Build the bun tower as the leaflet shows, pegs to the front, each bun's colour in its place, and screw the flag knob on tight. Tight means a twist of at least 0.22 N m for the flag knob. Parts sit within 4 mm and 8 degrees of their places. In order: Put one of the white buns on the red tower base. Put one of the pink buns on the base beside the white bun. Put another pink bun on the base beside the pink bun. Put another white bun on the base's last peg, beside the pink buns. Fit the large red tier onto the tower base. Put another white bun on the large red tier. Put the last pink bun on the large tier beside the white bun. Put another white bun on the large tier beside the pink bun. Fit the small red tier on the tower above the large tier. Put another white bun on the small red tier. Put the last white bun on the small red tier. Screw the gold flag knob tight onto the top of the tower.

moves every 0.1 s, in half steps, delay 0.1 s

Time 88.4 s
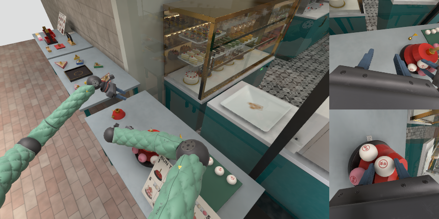C543 R454720418554569548546428552053e521631326 L428682476575564517522500403056e310690376

hold
hold
R503496498500500500510
R503496498500500500509
R501496497
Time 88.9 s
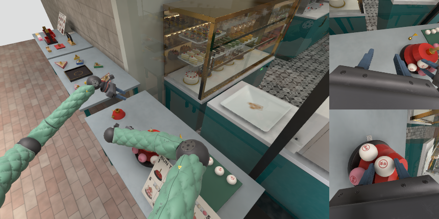C543 R454720418554569548546428552063e521631326 L428682476575564517522500403056e310690376

hold
hold
hold
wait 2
R489488495
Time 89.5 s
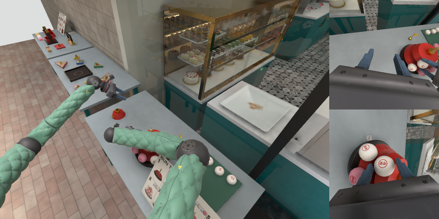C543 R454720418554569548546428552062e521631326 L428682476575564517522500403056e310690376

R480476492
R482466488503498501500
R491458482506494501500
R508450476508492504500
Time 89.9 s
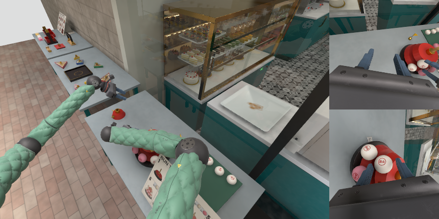C543 R450713416553568550546427551062e521627326 L428682476575564517522500403056e310690376

R525444472509488506500
R546440467510484508500
R562438464512482511500
R574440463512480514500
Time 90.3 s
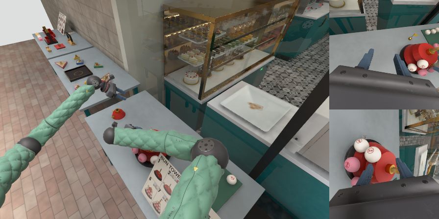C543 R459701409542567561544426551062e539618316 L429682476575564517522500403056e310690376

R580442461509480513503
R581446463507478514500e600476412
R583450462504478517505e603474398
R586456460499478517500
